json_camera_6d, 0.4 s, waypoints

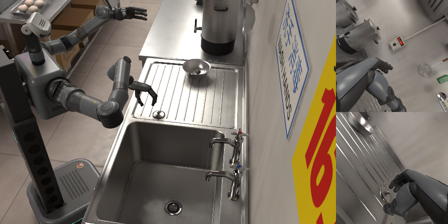R -105 -49 1777, 23 88 42, 97 -19 -13, 43, tips 17 17 124, 26 76 125, 6 77 125, -15 77 121. L -174 -516 1841, 51 42 -75, -86 27 -44, 96, tips 17 13 122, 29 -106 123, 6 -107 125, -18 -107 121. Camera 2089, 0 -75 -66
{"right": {"position": [-0.105, -0.049, 1.777], "rotation": [0.031, -0.441, 0.897, 0.974, -0.190, -0.127], "gripper": 0.043, "thumb": [0.017, 0.017, 0.124], "index": [0.026, 0.076, 0.125], "middle": [0.006, 0.077, 0.125], "ring": [-0.015, 0.077, 0.121]}, "left": {"position": [-0.174, -0.516, 1.841], "rotation": [-0.015, -0.868, -0.497, -0.859, 0.265, -0.438], "gripper": 0.096, "thumb": [0.017, 0.013, 0.122], "index": [0.029, -0.106, 0.123], "middle": [0.006, -0.107, 0.125], "ring": [-0.018, -0.107, 0.121]}}

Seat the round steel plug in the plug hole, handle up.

{"right": {"position": [-0.082, -0.048, 1.766], "rotation": [0.085, -0.439, 0.894, 0.975, -0.148, -0.165], "gripper": 0.043, "thumb": [0.017, 0.016, 0.124], "index": [0.026, 0.077, 0.125], "middle": [0.006, 0.077, 0.124], "ring": [-0.015, 0.077, 0.121]}, "left": {"position": [-0.174, -0.516, 1.842], "rotation": [-0.015, -0.868, -0.497, -0.859, 0.265, -0.438], "gripper": 0.096, "thumb": [0.017, 0.013, 0.122], "index": [0.029, -0.106, 0.124], "middle": [0.006, -0.107, 0.125], "ring": [-0.018, -0.107, 0.121]}}
